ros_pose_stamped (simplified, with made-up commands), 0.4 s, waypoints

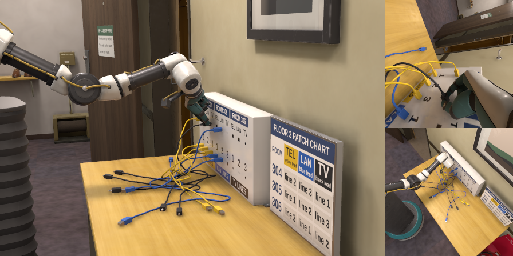R 692 -298 172, 58 -10 -81, 15 99 -1, 2, tips 17 35 124, 16 59 124, 7 45 62, -10 43 55, -22 42 51. Base. Camera -211 -1814 496, 48 86 -19, 87 -49 -2
pose: {position: {x: 0.6922, y: -0.2978, z: 0.1720}, orientation: {x: 0.073, y: 0.948, z: -0.027, w: 0.308}}
gripper: {position: 0.0018}
thumb: {thumb_x: 0.0169, thumb_y: 0.0352, thumb_z: 0.1236}
index: {index_x: 0.0158, index_y: 0.0589, index_z: 0.1244}
middle: {middle_x: 0.0069, middle_y: 0.0453, middle_z: 0.0621}
ring: {ring_x: -0.0098, ring_y: 0.0428, ring_z: 0.0555}
little: {little_x: -0.0219, little_y: 0.0421, little_z: 0.0506}
base: {forward: 0.0000, left: 0.0000, turn_left: 0.000}

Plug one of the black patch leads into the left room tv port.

pose: {position: {x: 0.6905, y: -0.2966, z: 0.1693}, orientation: {x: 0.089, y: 0.944, z: -0.035, w: 0.315}}
gripper: {position: 0.0057}
thumb: {thumb_x: 0.0171, thumb_y: 0.0325, thumb_z: 0.1238}
index: {index_x: 0.0158, index_y: 0.0611, index_z: 0.1246}
ring: {ring_x: -0.0099, ring_y: 0.0430, ring_z: 0.0551}
little: {little_x: -0.0215, little_y: 0.0422, little_z: 0.0506}
base: {forward: 0.0000, left: 0.0001, turn_left: 0.000}
